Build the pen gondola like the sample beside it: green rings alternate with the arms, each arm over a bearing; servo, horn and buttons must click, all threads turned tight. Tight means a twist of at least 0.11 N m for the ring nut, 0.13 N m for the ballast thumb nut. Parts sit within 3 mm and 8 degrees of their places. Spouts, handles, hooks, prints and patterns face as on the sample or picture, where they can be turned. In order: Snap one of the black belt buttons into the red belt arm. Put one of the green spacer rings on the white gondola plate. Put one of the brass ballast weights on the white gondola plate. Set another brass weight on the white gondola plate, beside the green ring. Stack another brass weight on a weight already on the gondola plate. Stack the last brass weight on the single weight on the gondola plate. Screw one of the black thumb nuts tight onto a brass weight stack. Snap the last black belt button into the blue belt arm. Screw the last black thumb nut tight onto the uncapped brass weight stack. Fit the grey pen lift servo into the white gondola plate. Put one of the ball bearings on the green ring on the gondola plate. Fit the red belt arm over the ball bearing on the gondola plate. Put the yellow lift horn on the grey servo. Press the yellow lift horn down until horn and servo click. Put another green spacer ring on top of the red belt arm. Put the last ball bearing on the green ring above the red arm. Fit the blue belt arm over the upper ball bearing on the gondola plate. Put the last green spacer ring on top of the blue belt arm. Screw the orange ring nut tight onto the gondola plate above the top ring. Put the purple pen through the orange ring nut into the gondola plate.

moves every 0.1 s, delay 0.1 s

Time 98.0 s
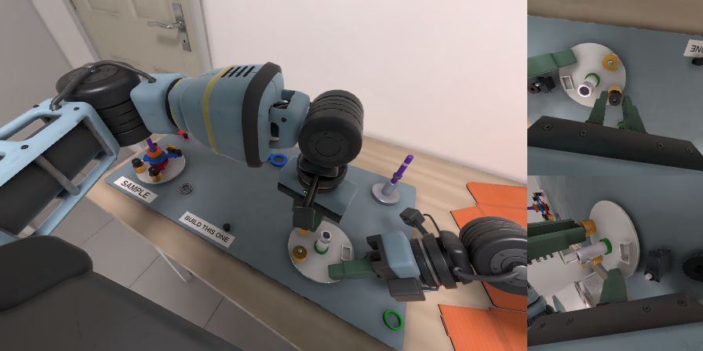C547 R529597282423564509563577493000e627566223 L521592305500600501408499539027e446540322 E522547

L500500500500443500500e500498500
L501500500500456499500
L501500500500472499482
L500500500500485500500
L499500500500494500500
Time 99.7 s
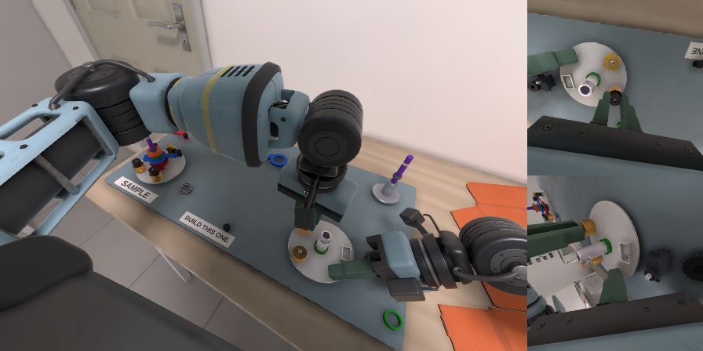C547 R529597282423564509563577493000e627566223 L521592305501600501432500573019e446540322 E522547

L500500500501560501500e501499500
L500500500501560500500
L500501500500560500500
L500501501500559500500e500499500
L500501501500559500500
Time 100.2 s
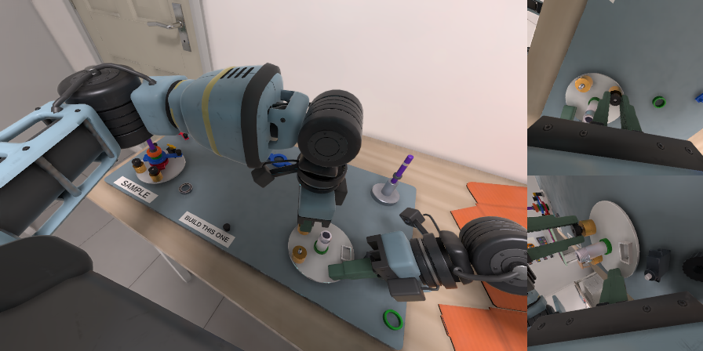C547 R529597282423564509563577493000e627566223 L521592305500600501536499593019e446540322 E522547

L500501501500560500500
L500501501500560500500e500501500
L500501501500560500500
L500501501500559500500
L500501501500559500500e499500500
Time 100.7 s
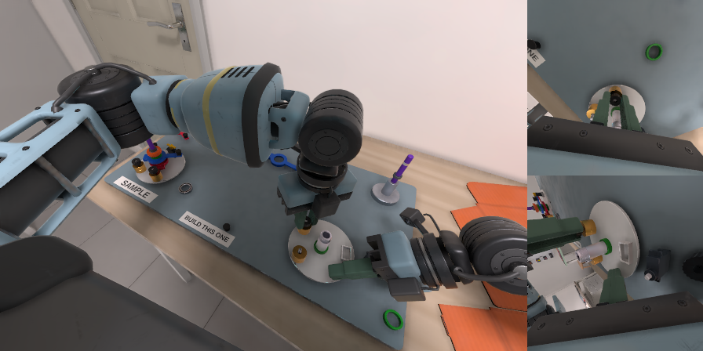C547 R529597282423564510563577493000e627566223 L521592305500600500600500509019e446541322 E522547

L500501501500560500500
L500501501500560500500
L500501501500560500500e500500500
L500501500500559500500
L500501500500557500500
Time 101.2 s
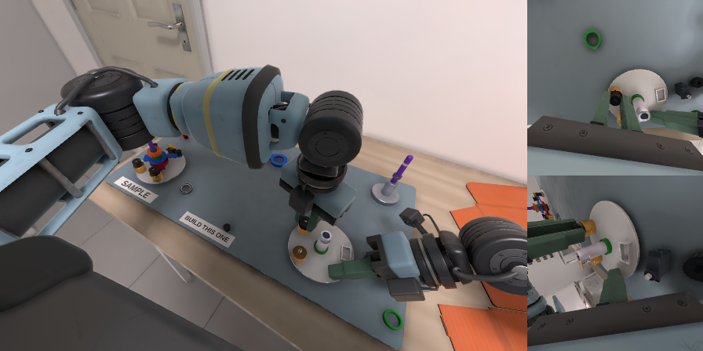C547 R529598283423564509563577493000e627566223 L521592305500600501552500415019e446541322 E522547

L500501500500544500500
L500501500500528500510
L500501500500515500509
L501500500500506500500e501497500
hold
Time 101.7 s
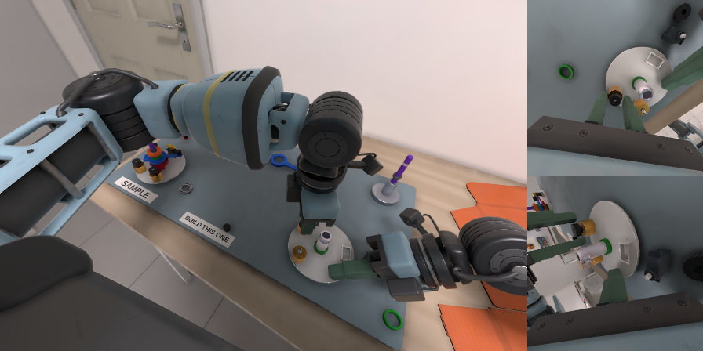C547 R529597282423564509563577493000e627566223 L521592305500600501496501400029e446542322 E522547

L500500500500496500500
L500500501500475500500
L500500501500453500500
L500500500500443500500e499498500
L500500500500441500500
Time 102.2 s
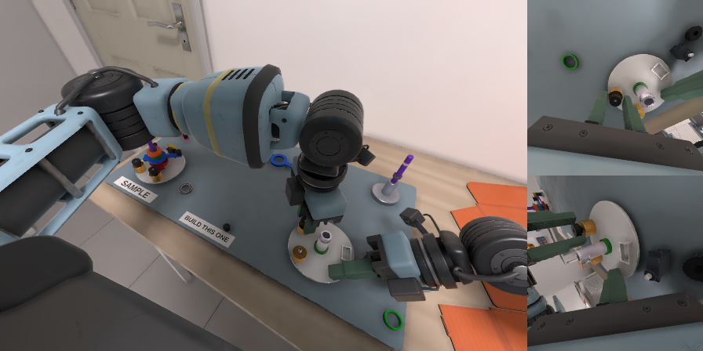C547 R529597282423564509563577493000e627566223 L521592305500600500541500409028e446541322 E522547

L500500500500440500500
L500500500500440500500e500499500
L500500500500441500500
L500500500500441500500
L500500500500440500500e500498500
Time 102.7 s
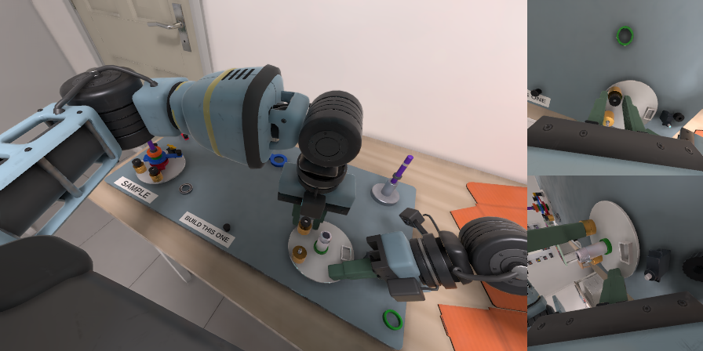C547 R529598282423564509563577493000e627566223 L521592305500600500600500496028e446542322 E522547

L500500500500440500500
L500500500500440500500
L500500500500440500500e500498500
L500500500500440500500
L500500501500441500500
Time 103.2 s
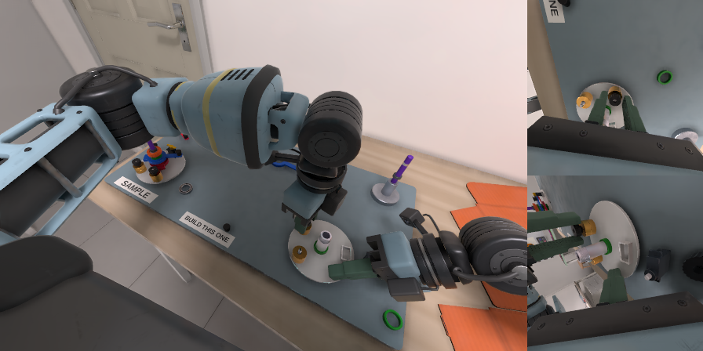C547 R529597282423564509563577493000e627566223 L521592305500600501547499588028e446541322 E522547

L500500500500441500500e500498500
L500500500500440500500
L500500500500440500500
L500501500500441500500e500498500
L500500500500441500500
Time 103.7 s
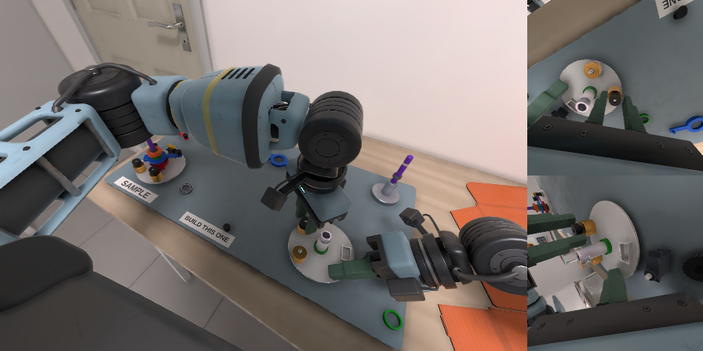C547 R529597282423564509563577493000e627566223 L521592305500600501442499581028e446540322 E522547

L500500500500440500500
L500500500500440499500e500500500
L500500500500443499500
L500500500500456500500
L500500500499472500481e499496500
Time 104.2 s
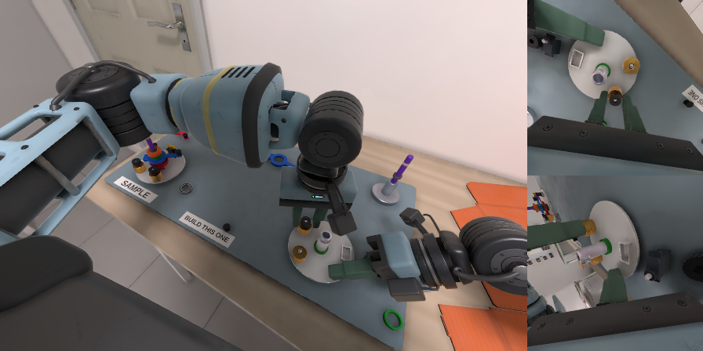C547 R529597282423564509563577493000e627566223 L521592305500600501401500488028e446540322 E522547

L500500500500486500500
L500500501500494500500
hold
hold
L500500501500525500500
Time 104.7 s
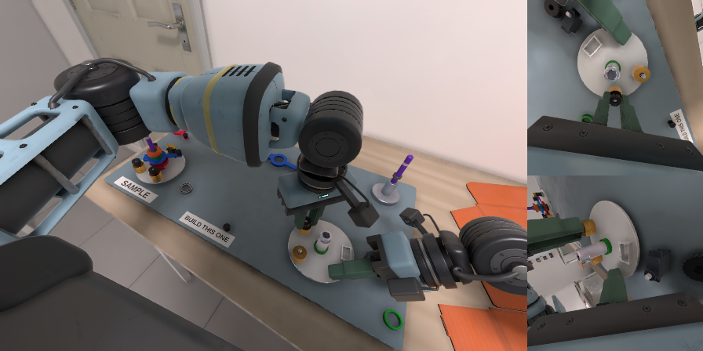C547 R529597282423564509563577493000e627566223 L521592305500600501405500469019e446539322 E522547

L500500501500549500500
L500500501500559500500
L500500501500560500500e500500500
L500500501500561500500
L500500501500560500500
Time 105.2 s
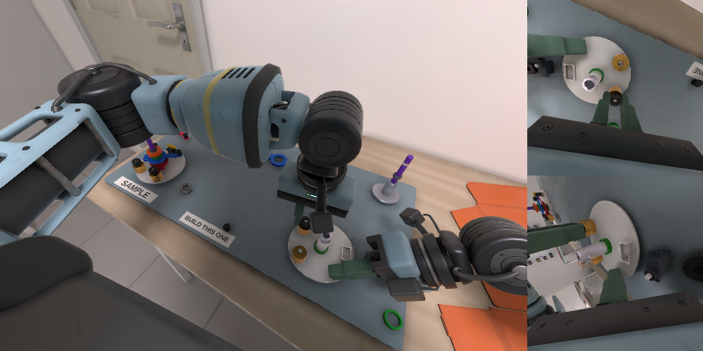C547 R529597282423564509563577493000e627566223 L521592305500600501417500556019e446540322 E522547

L500500501500560500500e500500500
L500500500500560500500
L500500500500560500500
L500500500500559500500e500500500
L500500500500559500500
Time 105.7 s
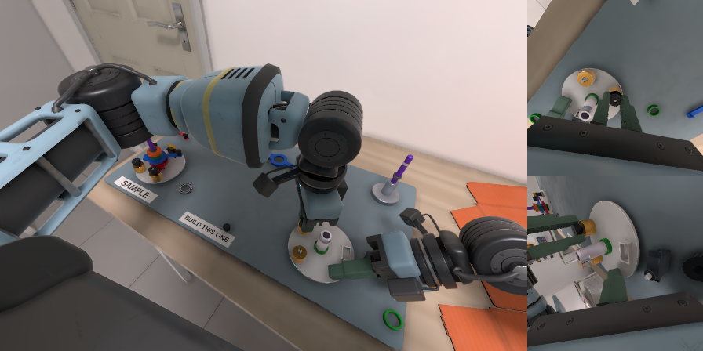C547 R529597282423564509563577493000e627566223 L521592305500600501514499599019e446541322 E522547

L500500500500560500500
L500500500500560500500e500499500
L500500500500560500500
L500500500500559500500
L500500500500559500500e500500500
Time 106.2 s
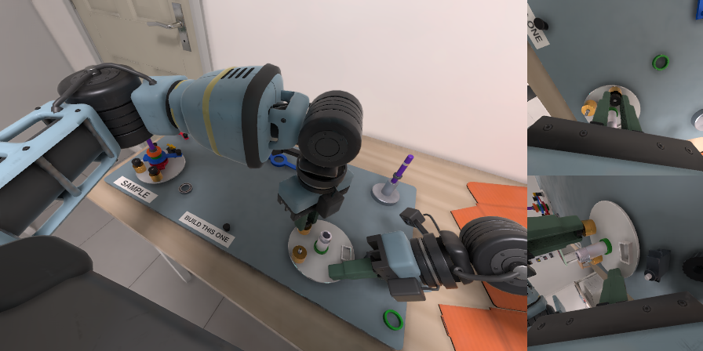C547 R529597282423564509563577493000e627566223 L521592305500600501595500531019e446541322 E522547

L500500500500560500500
L500500500500560500500
L500500500500560500500e499500500
L500500500500560500500
L500500500500560500500
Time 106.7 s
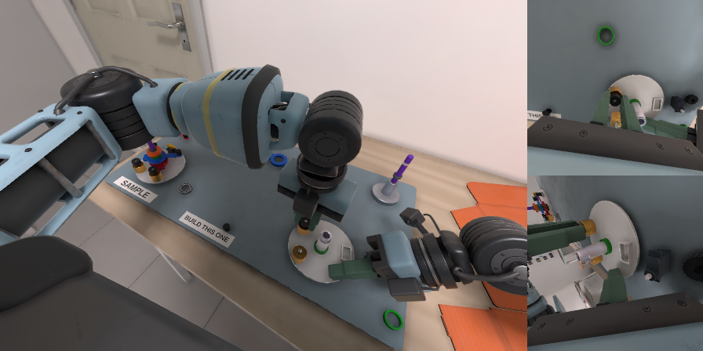C547 R529597282423564509563577493000e627566223 L521592305500600501570500429019e446542322 E522547

L500500500500557500500e500499500
L500500500500543500500
L500500500500528500510
L500500500500515500508
L500500500500506500500
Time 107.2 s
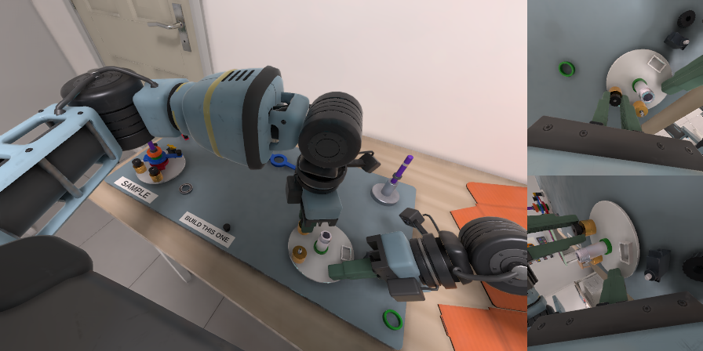C547 R529598282423564509563577493000e627566223 L521592305500600501499501400029e446542322 E522547

hold
L500500500500496500500
L500500500500477500500
L500500500500456500500e500499500
L500501500500446500500
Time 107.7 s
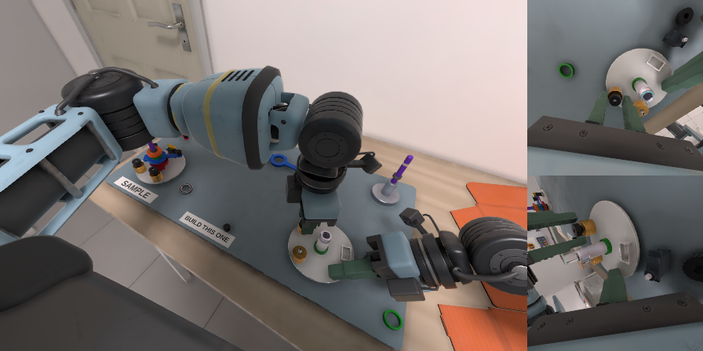C547 R529598282423564509563577493000e627566223 L521592305500600501519501402027e446542322 E522547

L500500500500444500500
L500500500500444500500e501498500
L500500501500444500500
L500500501500444500500
L500500500500444500500e500498500
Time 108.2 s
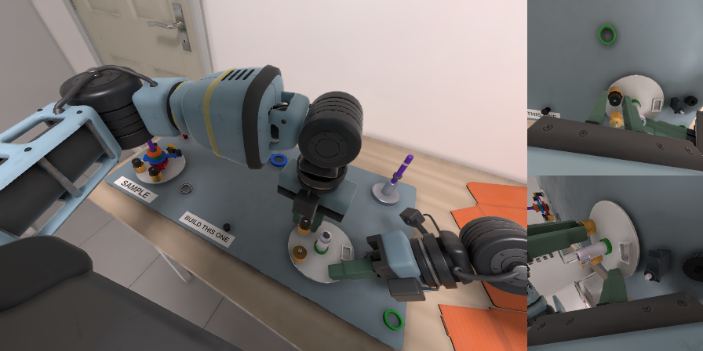C547 R529597282423564509563577493000e627566223 L521592305500600501594500467027e446541322 E522547

L500500500500444500500
L500500500500444500500
L500500500500444500500e500499500
L500500500500444500500
L500500500500444500500
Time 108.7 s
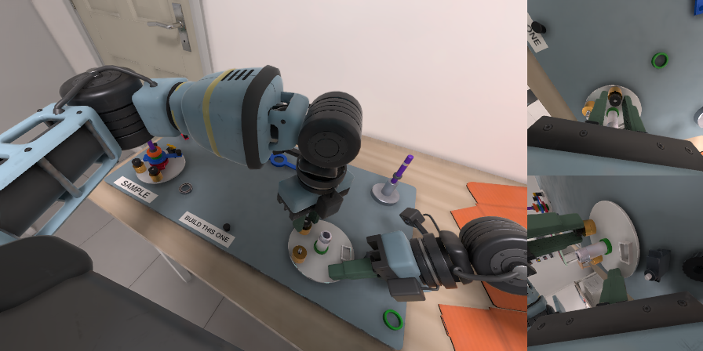C547 R529597282423564509563577493000e627566223 L521592305500600501576499565027e446541322 E522547

L500500500500444500500e500498500
L500500500500444500500
L501500500500444500500
L500501500500444500500e500499500
L500500501500445500500
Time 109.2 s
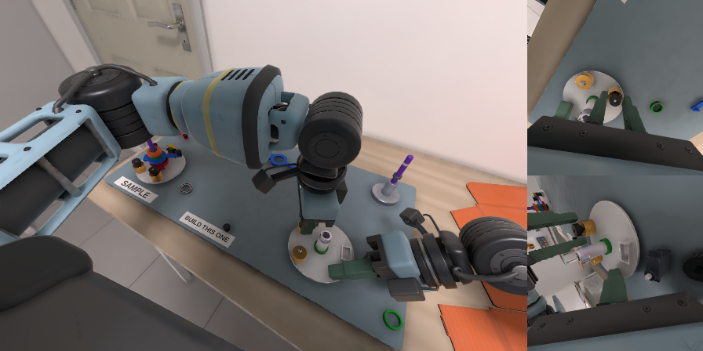C547 R529597282423564509563577493000e627566223 L521592305500600501482499598027e446541322 E522547

L500500500500444500500
L500500500500444500500e500498500
L500500500500444500500
L500500500500444500500
L500500500500444500500e500499500
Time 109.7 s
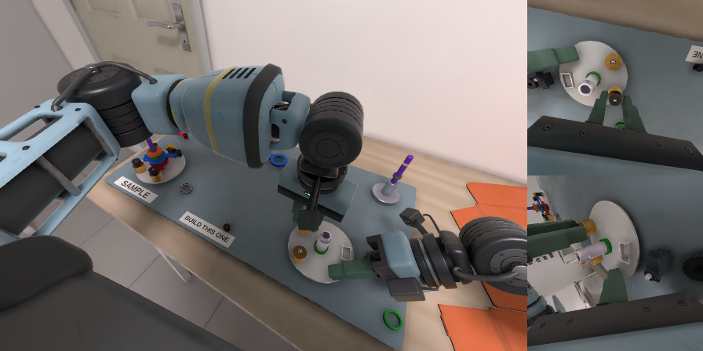C547 R529597282423564509563577493000e627566223 L521592305500600501406499534027e446540322 E522547

L500500500500444499500
L500500500500444499500
L500500500500447500500e500497500
L500500500500459500500
L500500500500472500482
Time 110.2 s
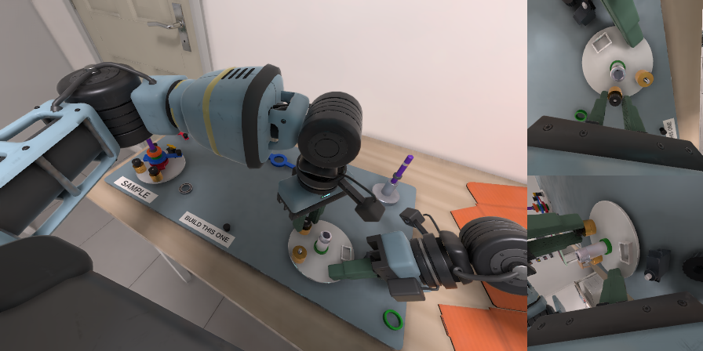C547 R529597282423564509563577493000e627566223 L521592305500600501421501439027e446539322 E522547

L500500500500485500500
L500500500500494500500
hold
hold
L500500500500523500500
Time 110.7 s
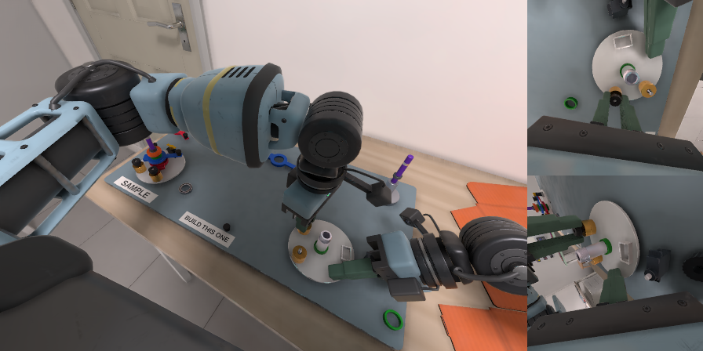C547 R529597282423564509563577493000e627566223 L521592305500600501435501424019e446539322 E522547

L500500500500546500500e500500500
L500500500500554500500
L500500500500555500500
L500500500500555500500e500500500
L500500500500555500500
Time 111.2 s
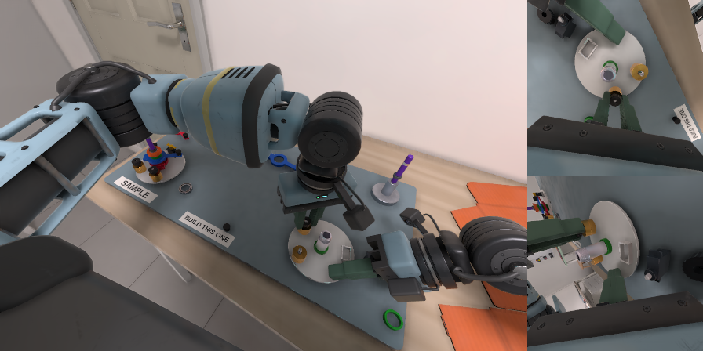C547 R529597282423564509563577493000e627566223 L521592305500600501400500499019e446540322 E522547

L500500500500555500500
L500500500500555500500e500501500
L500500500500555500500
L500500500500554500500
L500500500500554500500e500499500
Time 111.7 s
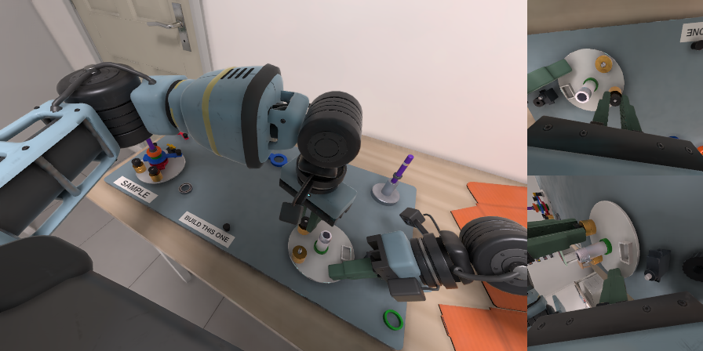C547 R529597282423564509563577493000e627566223 L521592305500600501447500585019e446541322 E522547

L500500500500555500500
L500500500500555500500
L500500500500555500500e500500500
L500500500500555500500
L500500500500555500500
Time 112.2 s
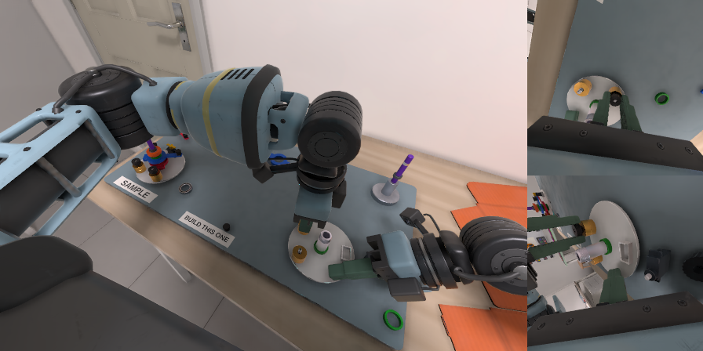C547 R529597282423564509563577493000e627566223 L521592305500600500544499590019e446541322 E522547

R500502500 L500500500500555500500e499499500
L500500500500555500500
R500503500 L500500500500555500500
R500504500 L500500500500555500500e500500500
L500500500500555500500
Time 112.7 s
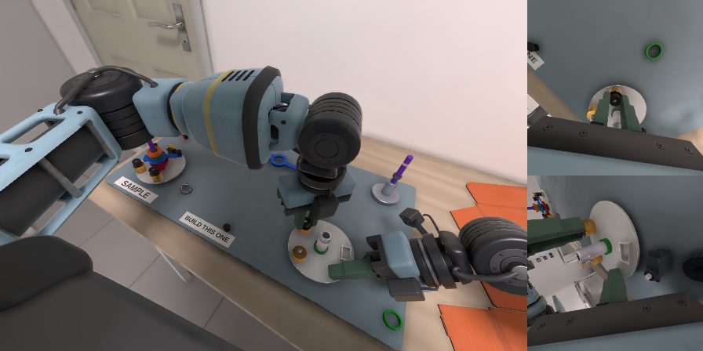C547 R529598282423563510563577493000e627566223 L521593305500600501600500498019e446541322 E522547

L500500500500553500500
L500500500500541500500
L500500500500529500500e501498500
L500500500500523500500
L500500500500520500500
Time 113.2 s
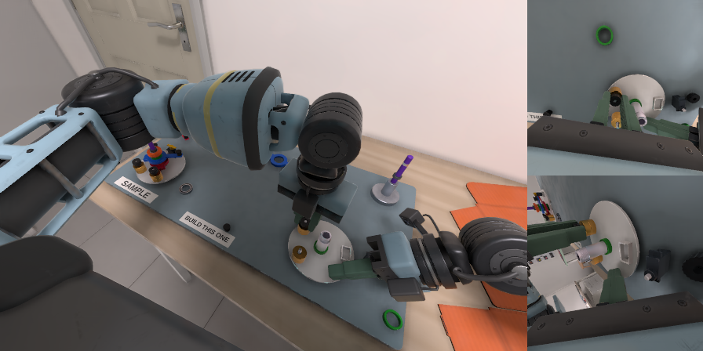C547 R529597282423563510563578493000e627566223 L521592305500600501578500437019e446541322 E522547

L500500500500512500500
L500500500500505500500
hold
hold
R500500500 L500500500500501500510
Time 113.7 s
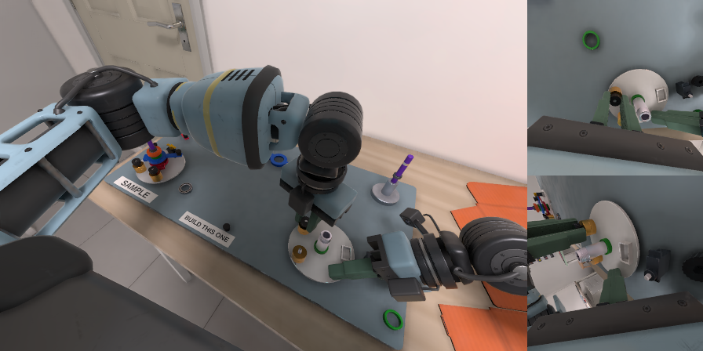C547 R529597282423563510563578493000e627566223 L521592305500600501568501427019e446541322 E522547

R500497500 L500499500500501500508
R504493500
R508490499502499498500
R509489499508492491500
R508488500515483482533 L499498501500499500500
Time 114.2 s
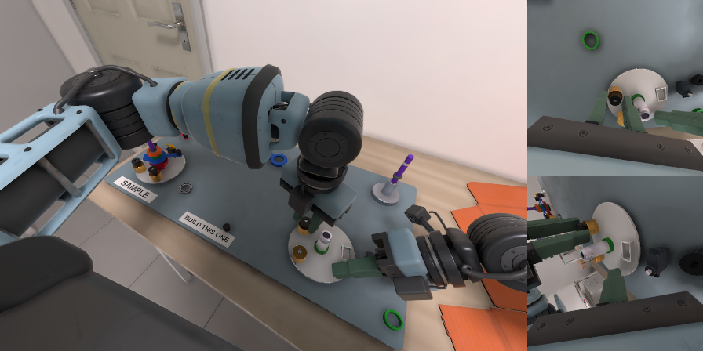C547 R531594282425566510565575496000e628563223 L521592305500600501568501426027e446541322 E522547

R511486502517478478500 L495485501500496500500
R516485503516477478500 L489473501500493500500
R523487505514475479500e496473516 L473473501500490500500
R527490506513474479500 L456482501500488500500
R529496508511473479500 L447493502500486500500e448495498
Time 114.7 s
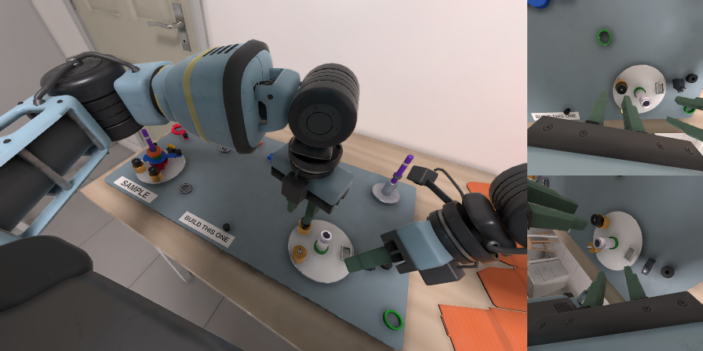C547 R541587284452588506579540546033e626550233 L512583306500600501576501435027e435537322 E522547

R530503507508472479500 L446503502499485500500e443502495
R527509506506472479500 L448513502499485500500e444508491
R522514505504471479500 L452520501499486500500e448512488
R515514503503470480500 L465524501500486501500e464512489
R509513500501472481500 L478525500500486501500e478512492
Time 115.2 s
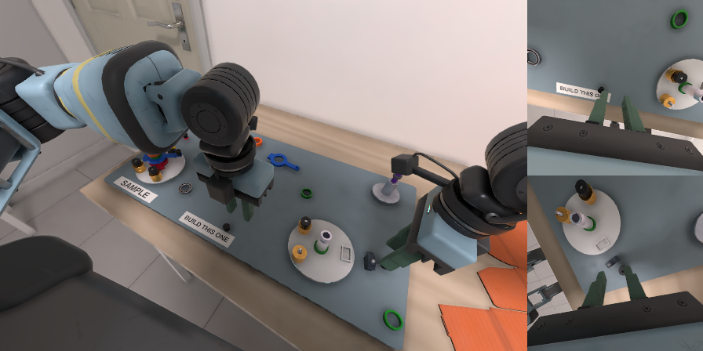C547 R555590287487599501551505586033e622544240 L485587306501600501591499458027e408540317 E522547

R505507501500483488500 L491516500500492500500
hold
R500500500
hold
hold
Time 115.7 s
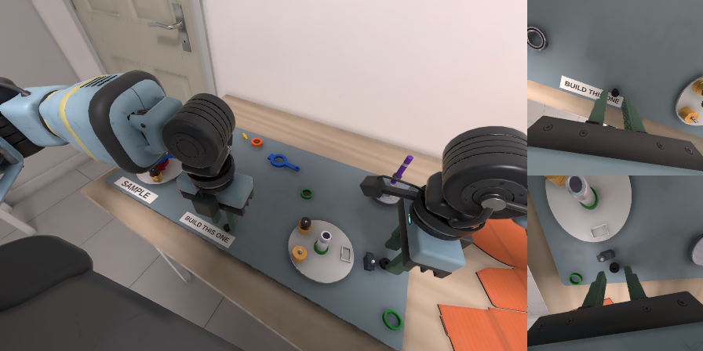C547 R556594288501600500533499594033e619544243 L481594306501600501594500467027e405543316 E522547

hold
L500505500500499501500
L500510500
L500514500
L500515500500500500480
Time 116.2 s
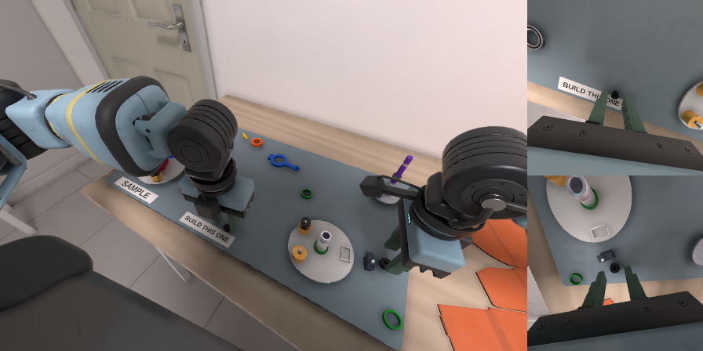C547 R556594288501600500533499594033e619544243 L481597306500600501595501468027e405545317 E522547

L500510500
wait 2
R500500500
hold
L500498501500498500500
L505488507500492500500
L513477514500484500500
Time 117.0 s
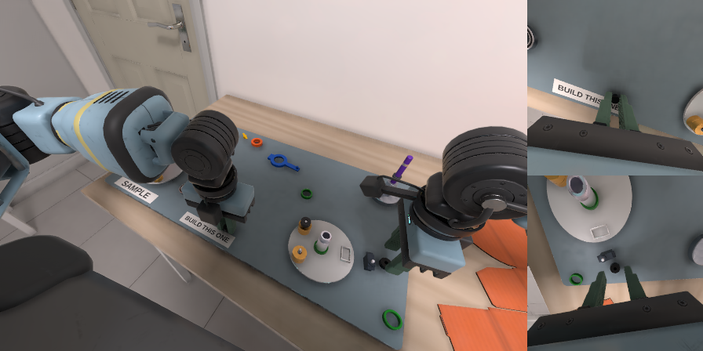C547 R556594288501600500533499594033e620544243 L482599307500600501596501471014e406545317 E522547

L525478525500477500500
L533485535500472500500e533491510
L538491540500470500500e537492510
L539494541501470500500e539494508
L539496541501470500500e541497506
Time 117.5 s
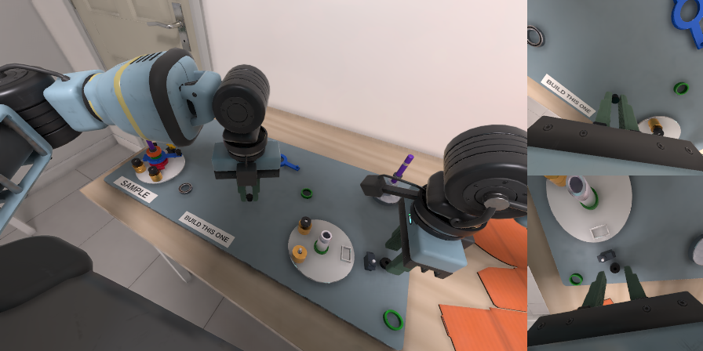C547 R556593287501600500533499594033e619543243 L497589323499600500598501518014e423539321 E522547

L539499541501470499500e542499504
L538503541501470499500e544500502
L537505540501470500500e545500499
L531509533501470500500e539502497
L524511525501472499500
